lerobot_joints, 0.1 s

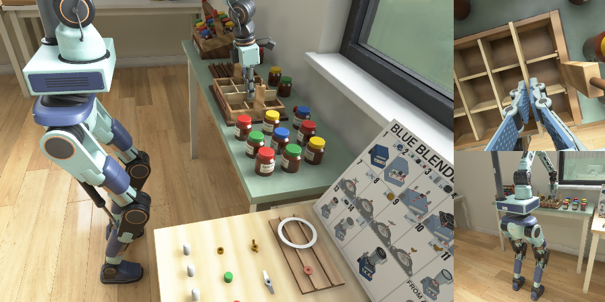R joints -14 42 -25 106 37 30 -40, 559 -45 875, 17 1 -98, 7 -100 0, 4. Torso joints 382. Base. Camera 263 -1040 1395, 18 78 -60, 98 -19 4
{"j1.pos": -13.8, "j2.pos": 41.6, "j3.pos": -25.3, "j4.pos": 105.7, "j5.pos": 37.2, "j6.pos": 30.4, "j7.pos": -39.7, "grip.pos": 3, "t1.pos": 381.7, "forward.pos": 0.0, "left.pos": 0.0, "turn_left.pos": 0.0}

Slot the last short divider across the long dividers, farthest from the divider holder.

{"j1.pos": -12.7, "j2.pos": 43.1, "j3.pos": -23.8, "j4.pos": 105.7, "j5.pos": 38.2, "j6.pos": 28.8, "j7.pos": -40.7, "grip.pos": 0, "t1.pos": 381.7, "forward.pos": 0.0, "left.pos": -0.1, "turn_left.pos": 0.0}
